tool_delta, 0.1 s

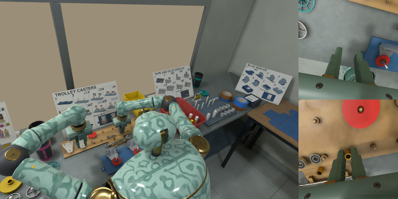R -97 896 863, 0 100 1, 84 0 54, 12. L -273 752 610, 0 100 -1, 84 1 55, 24. Base. Camera 926, 6 58 81, 99 -10 0

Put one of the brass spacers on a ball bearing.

R500500484500500500488 L500500500500500500500 B500500500
